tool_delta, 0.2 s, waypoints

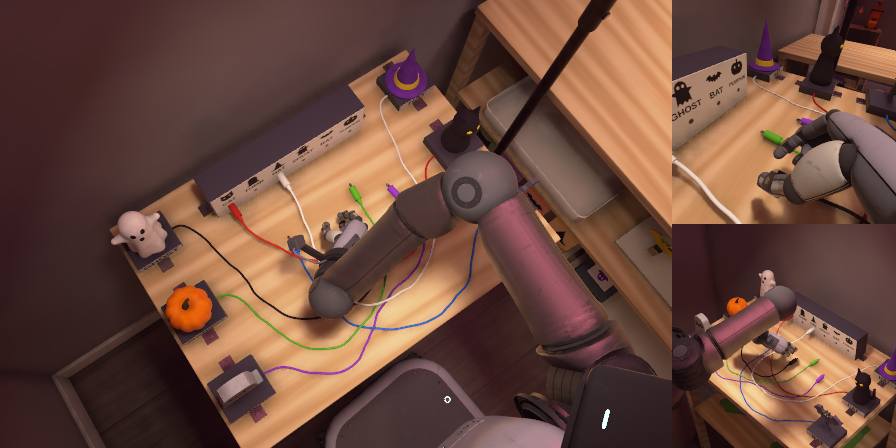R 12 1007 307, -38 76 53, 81 0 58, 10, tips 13 24 105, 13 55 105, 5 36 62, -8 34 55. Base. Camera 1064, 1 96 29, 100 -1 0

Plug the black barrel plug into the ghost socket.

R459513476495500505501t500499499i500500500m500500500r500500500 B500500500
